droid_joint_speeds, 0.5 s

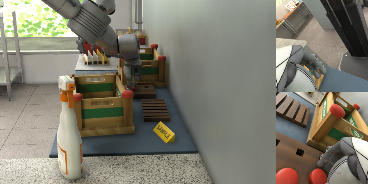R joints 50 23 -82 79 47 -33 13, 611 43 842, 0 -1 -100, 46 89 -1, 47, tips 13 19 134, 26 82 135, 7 83 135, -11 43 71. L joints 67 55 -98 95 -56 56 76, 448 148 992, 0 -1 -100, 71 70 0, 51, tips 13 -17 134, 25 -84 136, 7 -84 135, -11 -44 71. Torso joints 909. Base. Camera 229 -1400 1336, 26 91 -33, 96 -27 1

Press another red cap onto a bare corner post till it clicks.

[-0.01, 0.00, 0.00, -0.01, 0.00, 0.00, 0.00, 0.81, 0.002, 0.032, -0.005, -0.001, -0.022, -0.003, 0.000, -0.021, -0.003, 0.000, 0.000, 0.000, 0.00, 0.00, 0.00, 0.00, 0.00, 0.00, 0.00, 0.51, 0.000, 0.000, 0.000, 0.000, 0.000, 0.000, 0.000, 0.000, 0.000, 0.000, 0.000, 0.000, 0.000, 0.000, 0.000, 0.000]
